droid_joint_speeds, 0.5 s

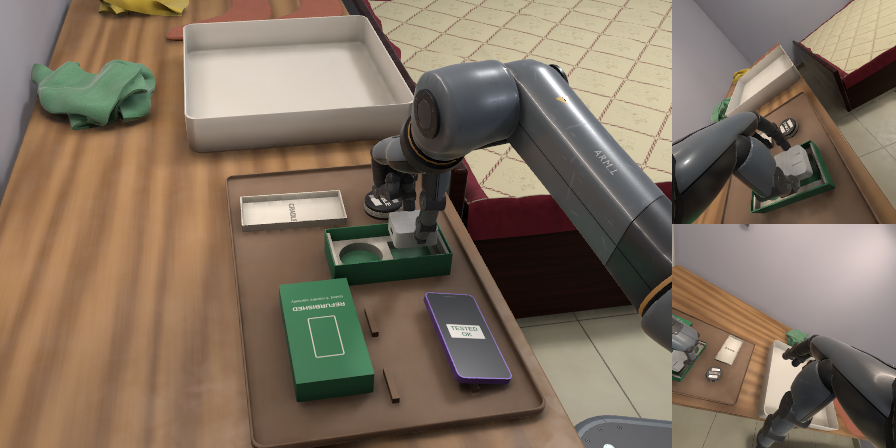R joints 76 69 -29 107 -104 103 -132, 503 -148 321, 0 0 -100, 100 0 0, 96, tips 17 -13 122, 29 106 123, 6 107 125, -18 107 121. L joints 45 56 -40 118 76 -66 -2, 542 76 68, 0 -1 -100, -46 89 -1, 22, tips 16 -20 124, 26 -73 125, 6 -45 63, -13 -42 57. Torso joints 534. Base. Camera 554 759 547, 9 -80 -59, -99 -12 1

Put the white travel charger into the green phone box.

[0.00, 0.00, 0.00, 0.00, 0.00, 0.00, 0.00, 0.00, 0.000, 0.000, 0.000, 0.000, 0.000, 0.000, 0.000, 0.000, 0.000, 0.000, 0.000, 0.000, -0.01, 0.00, -0.01, 0.00, 0.00, 0.01, -0.02, 0.93, 0.000, 0.000, 0.000, 0.000, 0.000, 0.000, 0.000, 0.000, 0.000, 0.000, 0.000, 0.000, 0.000, 0.000, 0.000, 0.000]
